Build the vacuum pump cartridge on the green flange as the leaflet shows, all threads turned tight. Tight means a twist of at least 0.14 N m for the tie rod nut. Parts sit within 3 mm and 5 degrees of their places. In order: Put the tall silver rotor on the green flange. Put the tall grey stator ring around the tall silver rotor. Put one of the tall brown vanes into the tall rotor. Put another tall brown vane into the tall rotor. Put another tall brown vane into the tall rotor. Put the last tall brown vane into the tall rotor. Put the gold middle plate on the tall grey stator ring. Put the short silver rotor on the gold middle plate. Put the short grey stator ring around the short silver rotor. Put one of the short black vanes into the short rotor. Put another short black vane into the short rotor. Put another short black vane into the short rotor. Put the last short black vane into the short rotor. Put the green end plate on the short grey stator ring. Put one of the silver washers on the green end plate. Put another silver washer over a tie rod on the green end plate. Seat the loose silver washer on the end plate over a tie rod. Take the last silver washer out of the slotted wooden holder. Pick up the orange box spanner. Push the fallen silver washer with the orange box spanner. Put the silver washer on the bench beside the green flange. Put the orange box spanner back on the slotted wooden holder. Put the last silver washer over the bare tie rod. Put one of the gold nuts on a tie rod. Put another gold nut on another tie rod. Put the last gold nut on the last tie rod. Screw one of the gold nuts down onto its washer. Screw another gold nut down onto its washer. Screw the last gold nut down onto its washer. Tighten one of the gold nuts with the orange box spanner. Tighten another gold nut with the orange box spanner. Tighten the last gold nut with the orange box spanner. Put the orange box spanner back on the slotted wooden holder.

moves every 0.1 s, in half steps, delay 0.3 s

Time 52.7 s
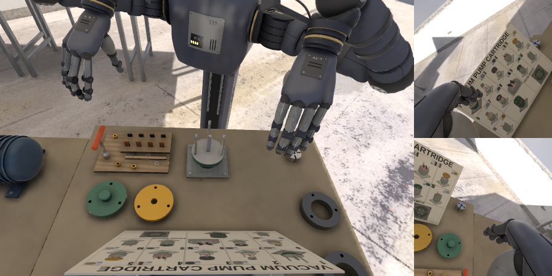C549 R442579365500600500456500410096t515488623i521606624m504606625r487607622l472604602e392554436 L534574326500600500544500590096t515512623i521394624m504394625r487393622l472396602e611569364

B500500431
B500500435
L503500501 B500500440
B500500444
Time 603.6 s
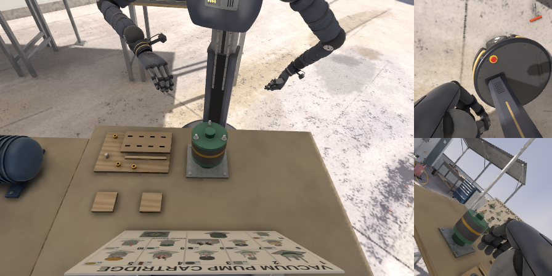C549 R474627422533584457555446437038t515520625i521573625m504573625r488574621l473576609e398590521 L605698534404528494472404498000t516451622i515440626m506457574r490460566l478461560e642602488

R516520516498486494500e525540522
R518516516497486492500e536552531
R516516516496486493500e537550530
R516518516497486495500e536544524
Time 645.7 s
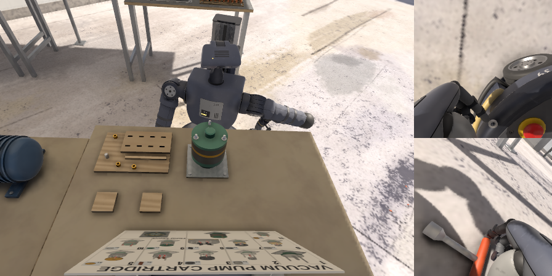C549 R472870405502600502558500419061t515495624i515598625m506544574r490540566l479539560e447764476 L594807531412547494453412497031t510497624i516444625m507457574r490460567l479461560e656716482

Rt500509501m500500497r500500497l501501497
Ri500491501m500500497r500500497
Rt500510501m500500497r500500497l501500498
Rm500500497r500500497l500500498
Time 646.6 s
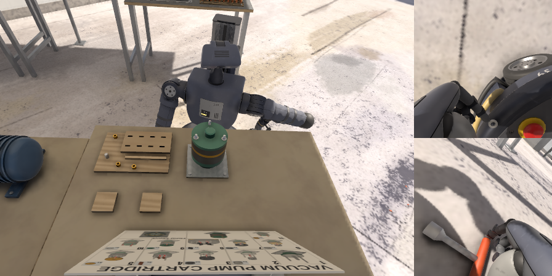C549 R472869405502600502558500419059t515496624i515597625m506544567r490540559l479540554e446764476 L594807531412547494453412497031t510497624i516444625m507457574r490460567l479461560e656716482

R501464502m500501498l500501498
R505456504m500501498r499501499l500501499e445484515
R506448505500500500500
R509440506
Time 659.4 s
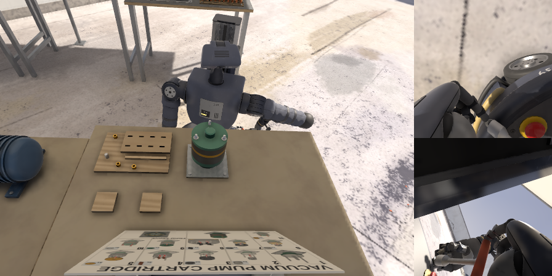C549 R579787516583548529514431571058t516497625i515597625m506545562r489543556l478542551e460769483 L594807532412547494453412497031t510497624i516444625m507457574r490460567l479461560e656717483

R501500502
hold
hold
hold
hold
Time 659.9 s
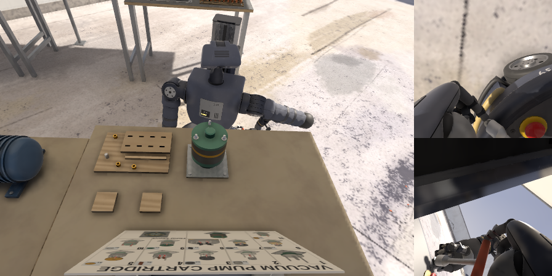C549 R579787517583547529514431571058t516497625i515597625m506545562r489543556l478542551e460769484 L594807532412547494453412497031t510497624i516444625m507457574r490460567l479461560e656717483

Rt499515502
hold
hold
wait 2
L498498501
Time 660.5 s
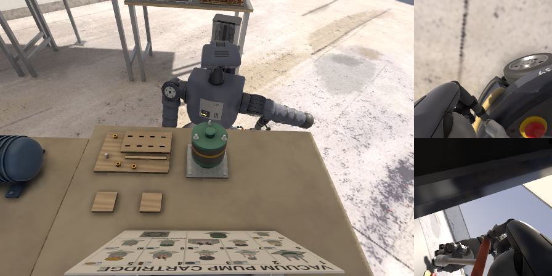C549 R579787517583547529514431571059t515497625i515597625m506545562r489543556l478542551e460769484 L594807532412547494453412497031t510497624i516444625m507457574r490460567l479461560e656717483

hold
L500496500
L500496500
L500496500
hold
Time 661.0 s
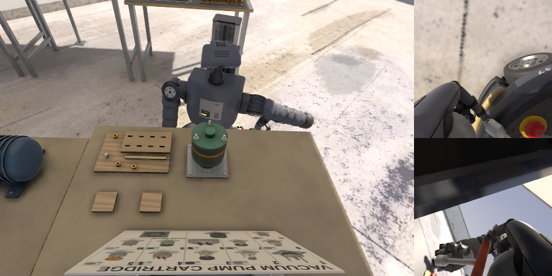C549 R579787517583547529514431571058t515497625i515597625m506545562r489543556l478542551e460769484 L594807532412547494453412497031t510497624i516444625m507457574r490460567l479461560e656716483

R499498498
R497496495
R492492488
R489488483
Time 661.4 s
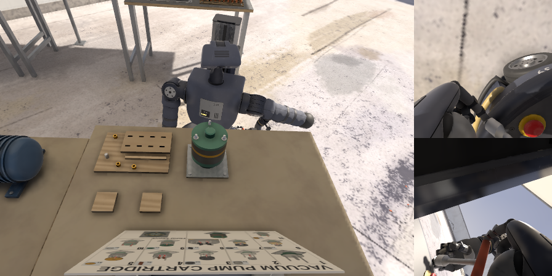C549 R579787517583548529514431571059t515497625i515597625m506545562r489543556l478542551e460769483 L594806532412547494453412497031t510497624i516444625m507457574r490460567l479461560e656716483

R485482481
R483480478
R483482478
R485486481
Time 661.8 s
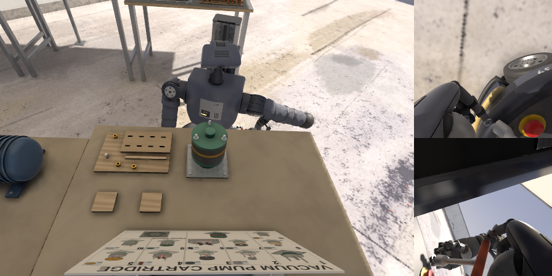C549 R576784513583548529515431571059t515497625i515597625m506545562r489543556l478542551e457768481 L594806532412547494453412497031t510497624i516444625m507457574r490460567l479461560e656716483

Re492494488
R498496497
hold
hold
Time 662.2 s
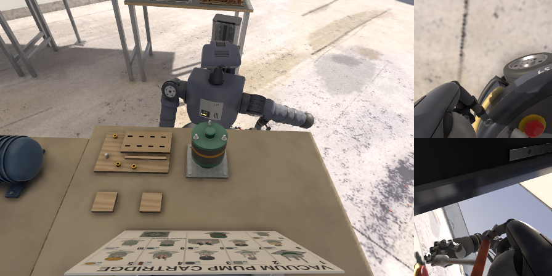C549 R573782510583548529515431571059t515497625i515597625m506545562r489543556l478542551e454767479 L594806532412547494453412497031t510497624i516444625m507457574r490460567l479461560e656716483

hold
R490488475497502502500
R477476445495506506500
R467470423492508510500
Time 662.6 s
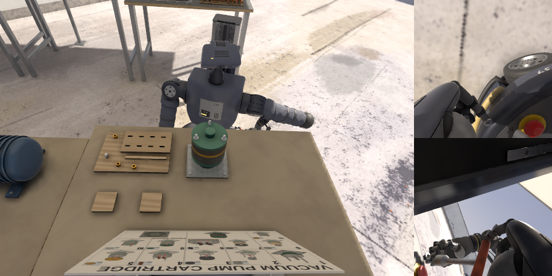C549 R573782510583548529514431571059t515497625i515597625m506545562r489543556l478542551e454767478 L594806532412547494453412497031t510497624i516444625m507457574r490460567l479461560e656716483

R460470413489510512500e453458438
R456470404486512515500e450448433
R454474403485514517500e448444438
R453482402482516520500e449438443
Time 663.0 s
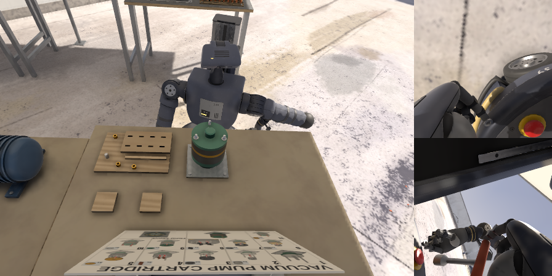C549 R567776494581555521523438574059t515497625i515597625m506545562r489543556l478542551e446760468 L594806532412547494453412497031t510497624i516444625m507457574r490460567l479461560e656716483

R455488402480518523500e453430445
R459498412476522528500e462424444 Le498504494
R466508424473526531500e473424443 L500500500
R478516450474526530500e493442454
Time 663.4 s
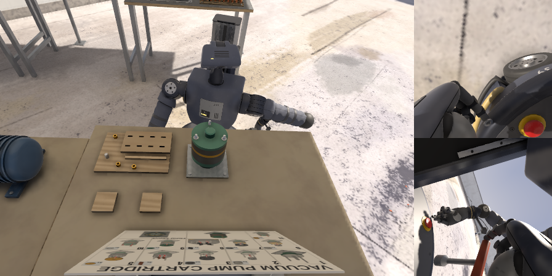C549 R556773471573569503541453578059t515497625i515597625m506545562r489543556l478542551e435746455 L594806532412547494453412497031t510497624i516444625m507457574r490460567l479461560e656716483

R493520476476522528500e512478475
R503520493478518525500
R508520502484518518500
R507520503489512512500
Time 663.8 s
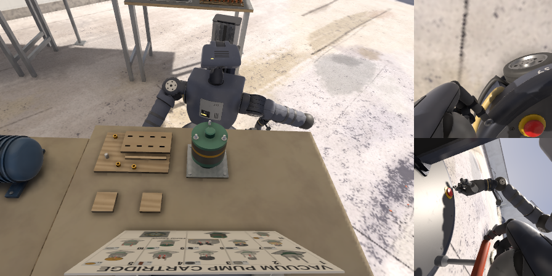C549 R551776459554581476563480575059t515497625i515597625m506545562r489543556l478542551e433735445 L594806532412547494453412497031t510497624i516444625m507457574r490460567l479461560e656717482

R503518501495506506500
R500512500
hold
R497502499498500501500
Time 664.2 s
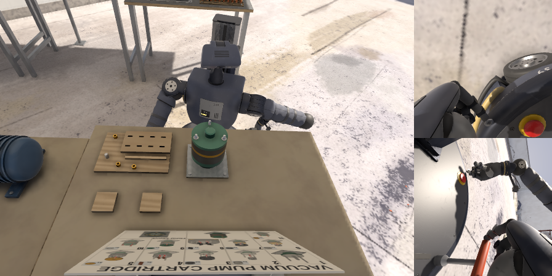C549 R552781459543583465571494570059t515497625i515597625m506545562r489543556l478542551e437741448 L594806532412547494453412497031t510497624i516444625m507457574r490460567l479461560e656717482

hold
R500500500
Rt499514501i501484502
Lt502489500
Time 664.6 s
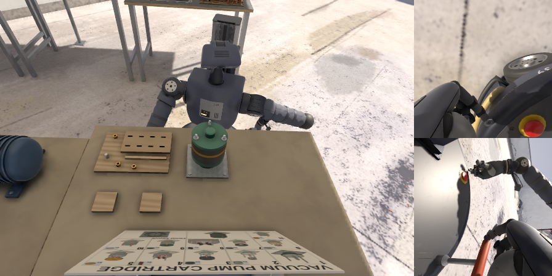C549 R551781459542583464571494570059t515497625i515597625m506545562r489543556l478542551e437741448 L594806532412547494453412497031t510497624i516444625m507457574r490460567l479461560e656717482

Lt503479501
Lt502484501
Lt501486501
Lt502486500
Lt502485499
Lt503484498
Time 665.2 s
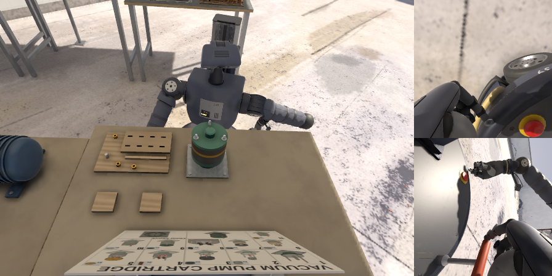C549 R551781459542583464571494570059t515498625i515597625m506545562r489543556l478542551e437741448 L594806532412547494453412497014t513479625i516444625m507457574r490460567l479461560e656717482

hold
hold
Lt500497499
Lt500496499
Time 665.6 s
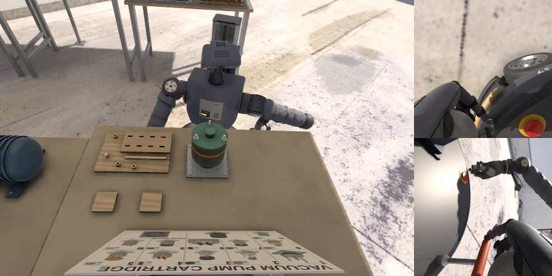C549 R551781459542583464571494570059t515497625i515597625m506545562r489543556l478542551e437741448 L594806532412547494453412497000t516460624i516444625m507457574r490460567l479461560e656717482

Lt500495498
Lt500495498
Rt500510501i501487502 Lt500495498
R499502498t500503501i500496501 L500498500t500497498
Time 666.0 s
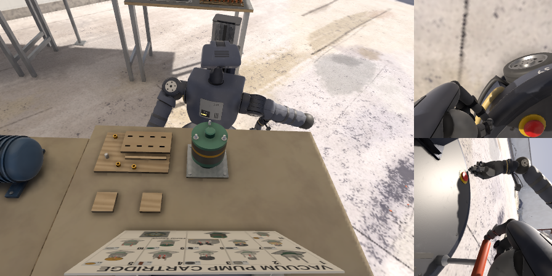C549 R551781459542583464571494570059t515497625i515597625m506545562r489543556l478542551e437741448 L594806532412547494453412497000t516457623i516443626m507457574r490460567l479461560e656717482

Rt500499500i500501500 L501496502t500498499
Rt500498500i500502500 L503496501
R500502500t500497500i500503500 L503494501
Rt500496500i500503500 L504492502
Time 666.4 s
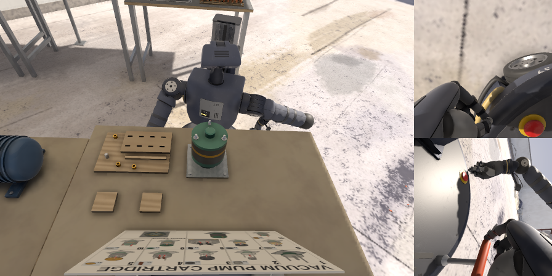C549 R551781458542583464571494570060t515497625i515598625m506545562r489543556l478542551e437741448 L594806532412547494453412497000t516455622i516442626m507457574r490460567l479461560e656717482

R501500502501500502500t500494499i500505499m500499505r500500502l501499504 L507492503
R502498499507500507500m500499506r500498506l501499503 L511490502
R504498495513502513500t500497499m500500507r500499505l501498506 L513488505
R508498494519502521500m500500506l500499503 L516490506
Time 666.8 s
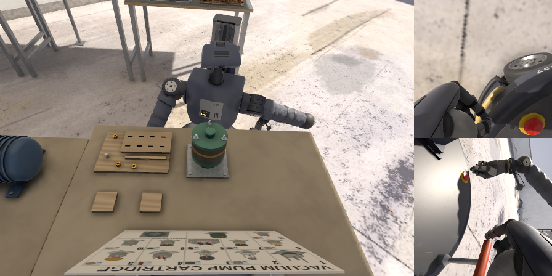C549 R551782458542583464571495570066t515493624i515602625m506545563r489543556l478541551e437741448 L595804533412547494453412497000t516455622i516442626m507457574r490460567l479461560e656716481

R508500494524502528500t500499500m500500505r500498504l500500503 L516492506
R509500492525502529500l500500502 L513492505
R507500493525502529500m500500502r500499503 L511494505
R508502494524502528500l501500501 L507498503
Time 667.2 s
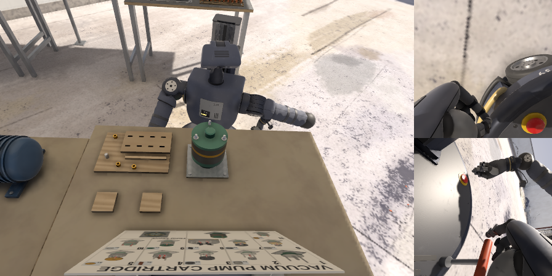C549 R552782458528593476572496569071t515489623i515605624m506544572r490541563l478540557e445737441 L598802534412547494453412497000t516455622i516442626m507457574r490460567l479461560e657714481

R507502493522502526500l501500501
R505500494519502521500
R505500497515502514500
R503502498507502507500l500500501
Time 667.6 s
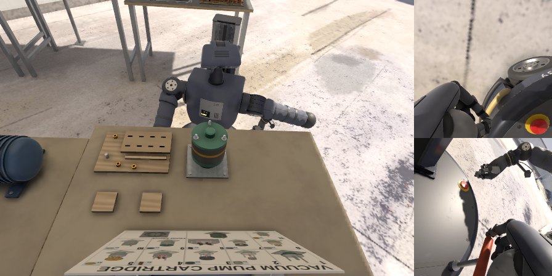C549 R553783457510599491574499567071t515488623i515605624m506544574r490540565l478540558e455734436 L600801534412547494453412497000t516455622i516442626m507457574r490460567l479461560e657713481

hold
hold
hold
hold
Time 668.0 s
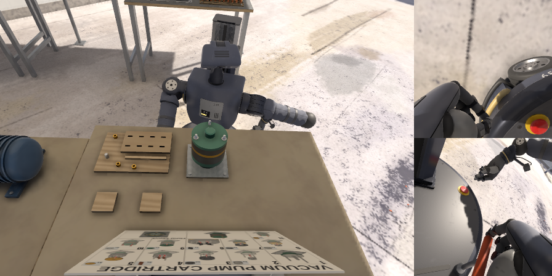C549 R553783457500600500575500566072t515488623i515606624m506544574r490540566l478539560e459733435 L600801534412547494453412497000t516455622i516442626m507457574r490460567l479461560e657713481

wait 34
Rt500504501i500489502
hold
Rt500505501i500491501
Rt500504501i500499500
Rt500508502i500495501m500500499r500500499l501500499
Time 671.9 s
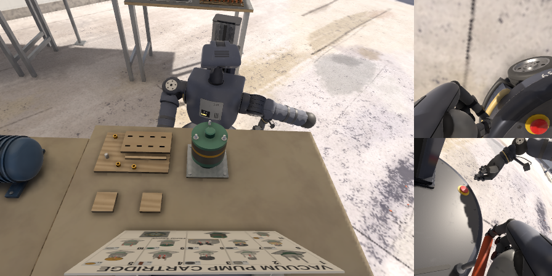C549 R553783457500600500575500566065t515491624i515597625m506544574r490540566l478539560e458733435 L600801534412547494453412497000t516455622i516442626m507457574r490460567l479461560e657713481

Rt500511503i500491502m500500497r500500497l501500497
Ri500490502
Rt500511502i500489502m500500497r500500497l501500497
Rm500500497r500500497l501500498
